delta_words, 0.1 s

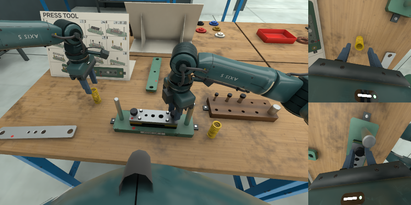R 70 394 308, -1 100 0, 37 0 -93, 31. L -251 383 436, 0 100 0, -9 0 -100, 52. Base. Head -5 48. Camera 1326, 0 74 67, 100 0 0

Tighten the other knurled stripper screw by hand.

R right 0 ccw 27 L right 0 B500500500
